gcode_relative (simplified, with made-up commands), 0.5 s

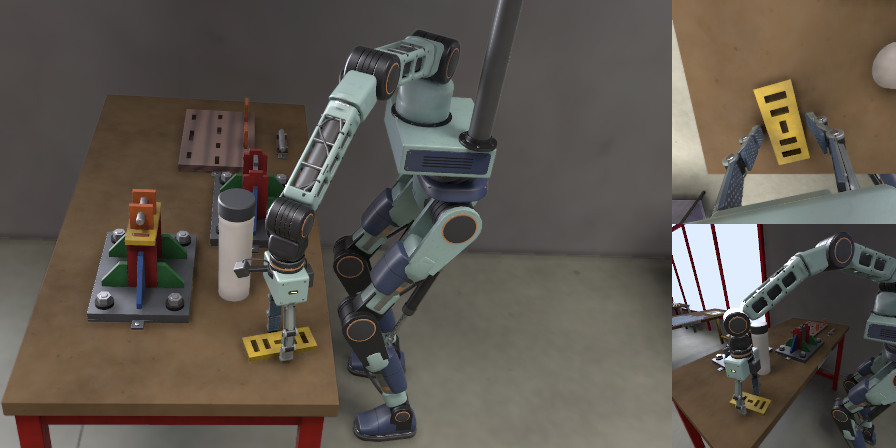R 372 567 771, 1 0 -100, 27 -96 0, 75. Base. Camera 456 1716 1839, -12 -82 -56, -99 8 10

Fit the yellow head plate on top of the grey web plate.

G91 G1 X-0.1 Y0.1 Z-1.0 A0.0 B0.0 C0.0 S46.1
